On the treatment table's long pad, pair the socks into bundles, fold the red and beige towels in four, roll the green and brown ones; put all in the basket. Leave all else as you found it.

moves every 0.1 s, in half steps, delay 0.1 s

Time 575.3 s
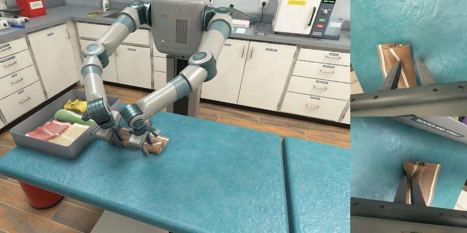C534 R439673458513592538529460587011e410587513 L473672448512592537471539413045e530580470

hold
hold
hold
L501498503500500500507
L500492500
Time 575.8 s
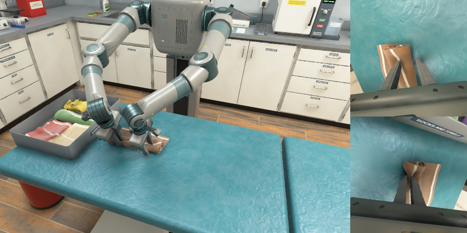C534 R439673458513592538529460587011e410587513 L474673449512592537471539413049e531580470

L499486494497500501500
L498478496497500501500
L499470497494500501500
L502468501493500503500
L503472502493500503500
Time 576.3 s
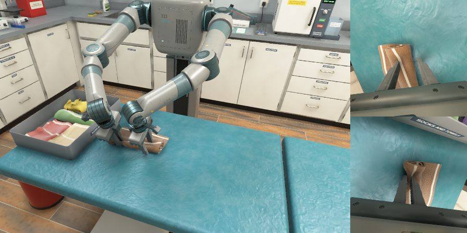C534 R439673458513592538529460587011e410587513 L473670448512593535471537412052e532578469

L505478503
L502486504497500501500
hold
hold
hold
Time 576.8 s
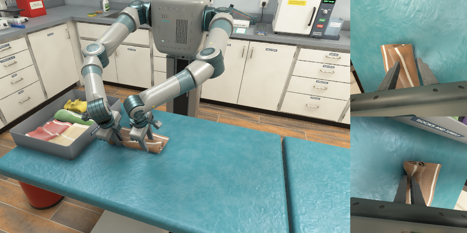C534 R439673458513592538529460587011e410587513 L474666448511594532470534411052e536575467

hold
L504500505499500502504
L505504508e501498498
L507508512497500501500
L505512515497500501500
L503518514
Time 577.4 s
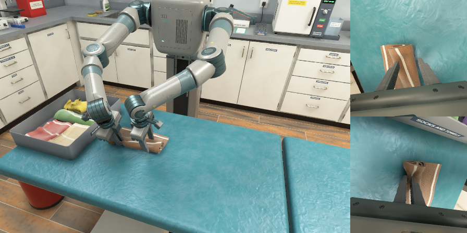C534 R439673458513592538529460587011e410587513 L474667449510594532470533411056e538574466

L504520512
L505522508
L503522507
L501520506
L501516506
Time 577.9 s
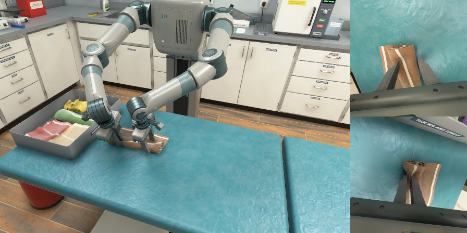C534 R439673458513592538529460587011e410587513 L475672451510594531470533410056e538576467

hold
L501504503
hold
hold
L501502503500500500495
hold
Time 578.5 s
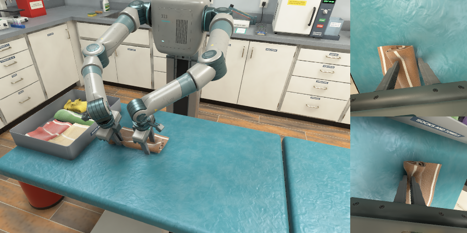C534 R439673458513592538529460587011e410587513 L475673451510595531470533410056e538577467

hold
L501500503500500500495
hold
L500500500498500499495
hold
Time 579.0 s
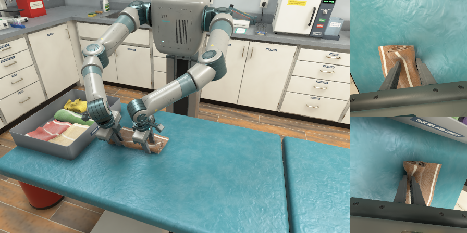C534 R439673458513592538529460587011e410587513 L475673451510594531470533410041e538577467

L500500500498500499495
hold
L501500503499500502495
hold
L502500501499500502495
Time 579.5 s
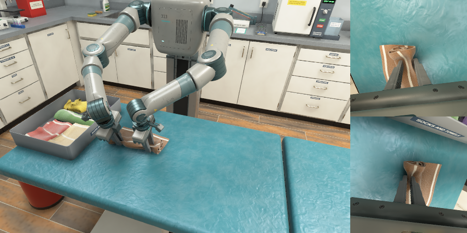C534 R439673458513592538529460587011e410587513 L475673451510595531470533410032e538577467

hold
L500500500500500500495
hold
L501502503500500500495
hold
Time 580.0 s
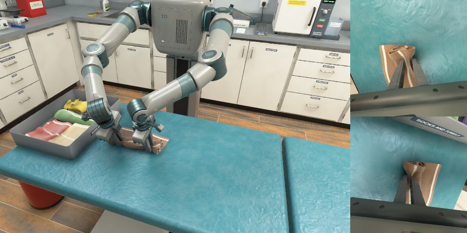C534 R439673458513592538529460587011e410587513 L475673451510595531470533410018e538577467

L501502503500500500495
hold
L501500503500500500495
hold
L501502503498500499497
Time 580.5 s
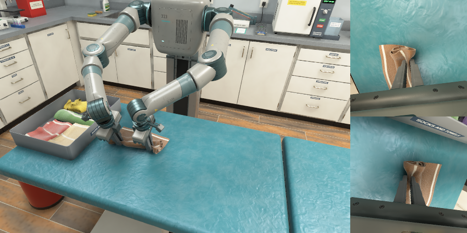C534 R439673458513592538529460587011e410587513 L475673451510595531470533410011e538577467

hold
hold
L501502503500500500500
L501502503500500500497
hold
L501504503
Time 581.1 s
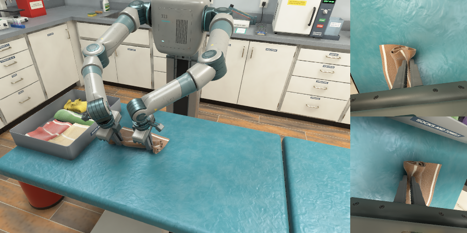C534 R439673459513592538529460587011e410587513 L475673451510595531470533410009e538577467

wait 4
R498500503491500503500 L502498501494500501500
R498492503481500507500 L502490501489500502500
R498482503469500511500 L502482501481500507500
R498476503461500513500 L502474501473500509497
R500470504456500512505 L502470504466500512500e553448484
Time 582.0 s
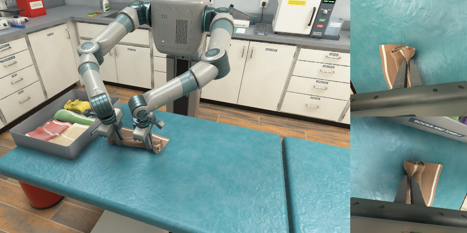C534 R439671458509596528530471591010e403586515 L475671451509596525470526408008e541575466

R503468509454500513500 L505468508459500512500e552442486
R505470515454500513505 L504470512455500514500e548440488
R505474518454500513500 L505474518454502516500e541446491
R507480522455500514500 L507478522454502516500
R508484524455500514500 L508482524454500516500
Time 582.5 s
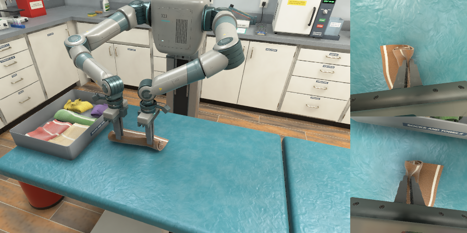C534 R439666460499600497532503595009e387581524 L476666452500600496468497405007e552563463

R510486528454500516500 L508486529454500516500
R511490531452500514500 L508490532454500516500
R512492534452500514500 L510492533454500516500
R510496535452500514500e483526522 L509494534454500516500
R513496535452500514500 L510496535454500516500
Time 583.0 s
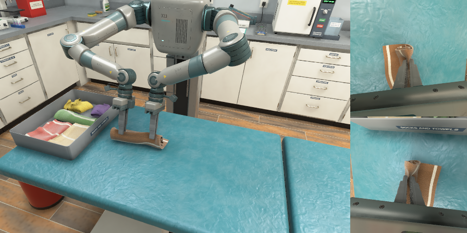C534 R441664466488593466530536589009e379582531 L478664458490593466470464411007e557559462

R512500536454500516500 L510498535453500517500
R514504538454500516505 L511504538453500517500e476564508
R514510540452500514500 L510512540451500516500
R516518541452500514500 L512520541452500514500
R515524543454500513500 L511524543454500516500e469612525
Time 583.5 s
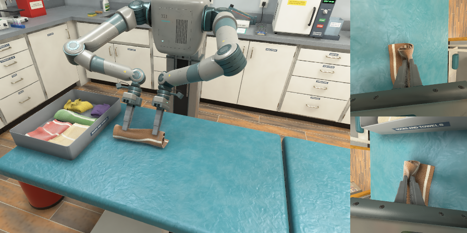C534 R443666473479577439524564573009e378591535 L480665464480577439476436427007e554570463

R513524539459500512500 L511524538460500514500e488620530
R513522532466500509500 L509522534466500512500e503616533
R510514521477500506500 L509516523477500506500e505582525
hold
hold
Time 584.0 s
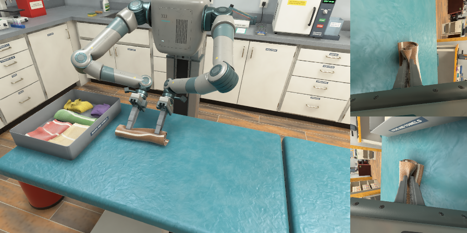C534 R446670479474558423519582555009e383606539 L482670471475558423481419445007e551592469

R501500503 L501500503
L499498502499500502500
hold
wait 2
R502498508 L502500504
R505498515499500502500 L503500507
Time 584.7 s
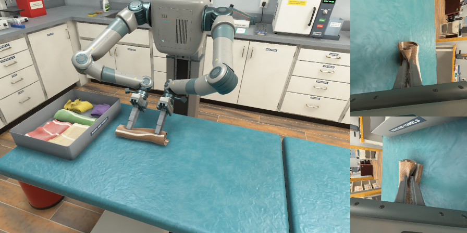C534 R446670480474557422518582554009e383606539 L482670471474557422482418446007e551593469

R507500519 L505500508497500501500
R507500522 L503498509
R507500522497500501500 L503498509
R506500520 L502498508497500501500
R505500515 L503500507
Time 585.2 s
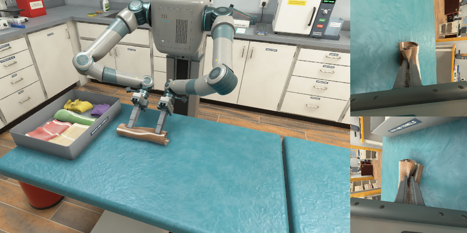C534 R447670483474557422518582554009e384608540 L482670472474557422482418446007e551594470

hold
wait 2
R502498501
hold
R502498501500500500517 L500498500500500500518
R501494503503500499500 L501496503503500499500
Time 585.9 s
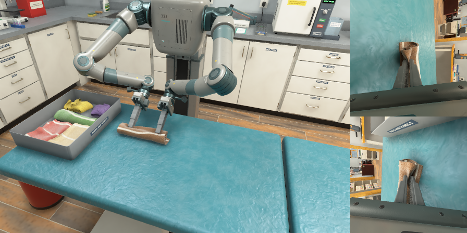C534 R447671484474556421518583553009e384609541 L482670473474556421482417447007e551595470

R502492504506500499500 L501492503506500499500
R502494504507500497500
R501496503506500499500
L502496501503500499500
hold
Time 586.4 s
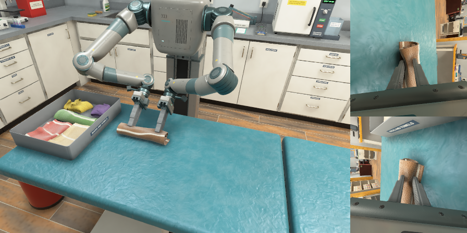C534 R447670485474559423519581556026e384608540 L482670473474558423482419445025e551593469

hold
hold
R503498507e502498497 L503498507
R506498513e502500497 L505498515
R509498523e504504498 L508498524
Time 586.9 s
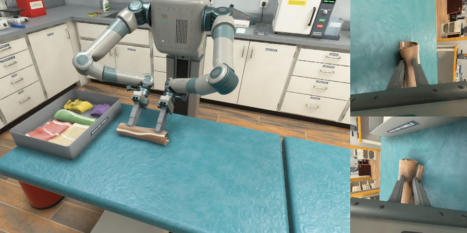C534 R448670485474559423519581556026e384608540 L483670474474559423481419444025e552593469

R510498528503500499500 L509498530501500498500
R510498533507500497500 L510498533507500497500
R510496533511500498500 L511496531510500495500
R509496527512500496500 L509496527512500496500
R507496522511500498500 L507496522512500496500
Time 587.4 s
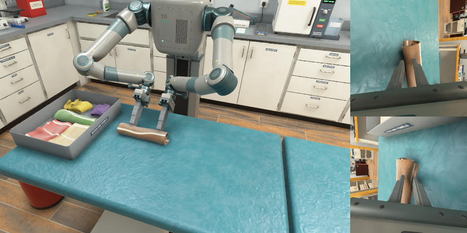C534 R449670491475563426520578560026e384608540 L485669479475563426480422441025e552595470

R505496515 L506498513
hold
L502498504
R501498503501500498500
hold
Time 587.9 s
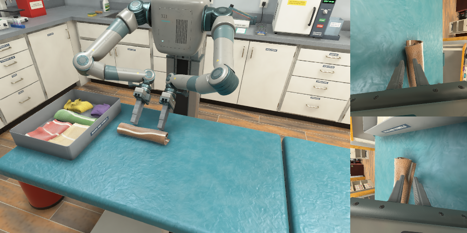C534 R450669492476565428520576562026e384608540 L485669481476566428479424438025e552594470

hold
hold
R507474507508500498500 L516472513508500498500e512472489
R514450511518500495500 L532446521518500495500
R522434507526500493500 L551426521523500494500
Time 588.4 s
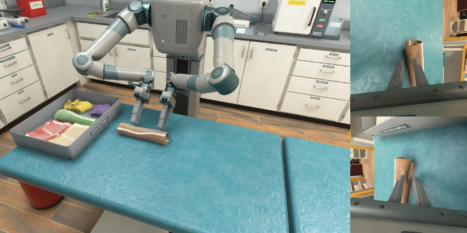C534 R451667493477568431522573565026e383606540 L487666482477568431478427435025e554591468

R523434501530500491500e498444466 L567424515524500492500
R524444492530500491500e501442465 L583430504524500492500
R523456486530500491500 L590438494524500492500
R518470488 L571458494
R512484493512500496500
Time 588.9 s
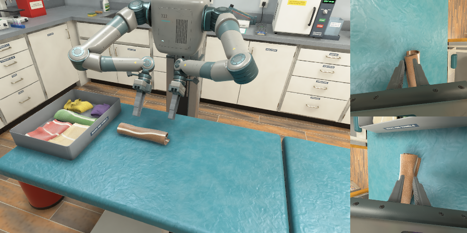C534 R454657492481581444526559577026e383598534 L500654483480579442475439425025e568578465

R506492499 L516490501
hold
hold
hold
R507496490507500497540 L517488489509500497540
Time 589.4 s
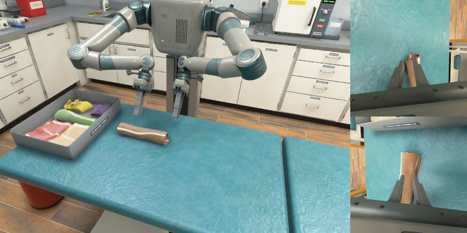C534 R455656491482583447526556579026e383595533 L504652482481581444474441424025e575574464

R513494480517500496540 L537478476518500495540
R521490464529500492540 L565462459530500491540e618396517
R527490458538500489530 L586452451539500487535
R528490456543500485500 L599442450545500486500
R528494461544500483500 L603438455545498486500
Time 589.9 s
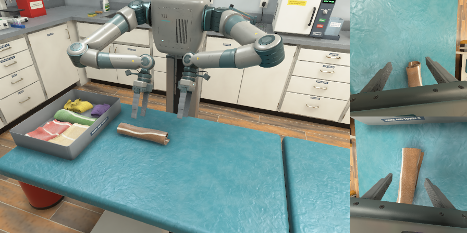C534 R458655485486591461528542586096e385592530 L514647475487590457471455415100e590561466

R523498465540500486500 L604438460543498489500
R518506469536500485500 L608440465537498491500
R516516472532500487500 L612442467536500492500
R514526475529500488500 L612446470534500491500
R508530484525500490500 L602452475530500491500
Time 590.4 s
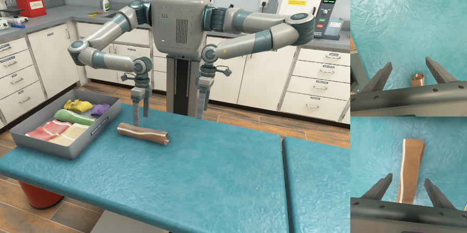C534 R463657478496599489531512594096e390588524 L538634466495599486469485406100e622543481

R505528489522500493500 L583462482524500492500e548482540
L551474490
hold
L509492501
R499500502 L502496504501500498500
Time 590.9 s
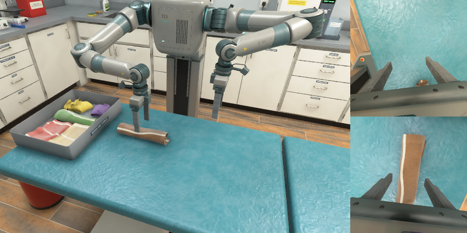C534 R464660476499600498532502595096e392590523 L549630463498600496468496405100e629540487

hold
L499498502
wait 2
R498498503
L496498502
R496498502
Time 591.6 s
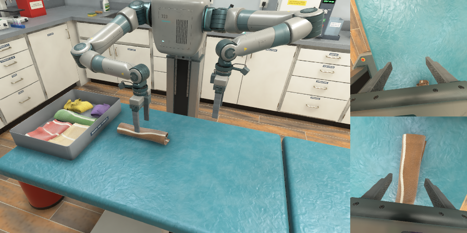C534 R464661476499600498532502595096e392590523 L549630463499600497468497405100e629540487

hold
hold
hold
R502516511500500500515
R506534520
R506550523
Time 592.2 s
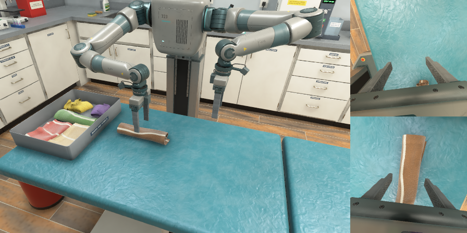C534 R463662476499600498532502595111e392591524 L549630463499600497468497405100e629540487

R502556518
R501560513
R500560507
R500544504
hold
